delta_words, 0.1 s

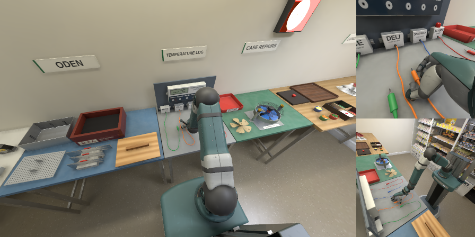R 52 795 659, -51 80 32, 58 5 81, 23, tips 16 20 107, 17 73 107, 6 43 74. Base. Camera 794, 0 74 68, 100 0 0

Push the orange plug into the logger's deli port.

R down 1 tipaway 0 close 6t501505500i500496501m500500500 B500500500
